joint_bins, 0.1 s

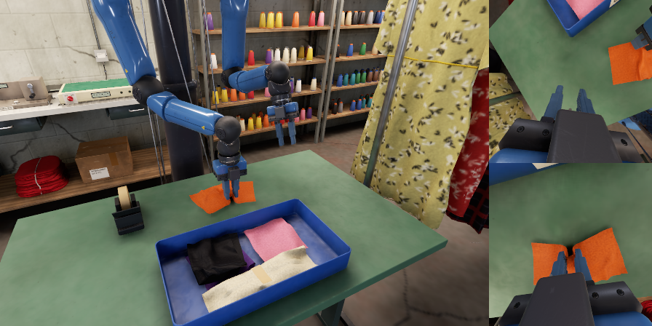R joints -33 13 71 0 -84 35, 441 23 34, 0 0 -100, -3 -100 0, 19. L joints 5 -14 123 2 -87 -50, 422 239 169, 37 0 -93, -65 -71 -26, 30. Torso joints 806. Base. Camera 1112 -232 548, -79 36 -49, 42 91 -1

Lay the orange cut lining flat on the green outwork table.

128 128 128 128 128 128 70 128 128 128 128 128 128 81 128 128 128 128
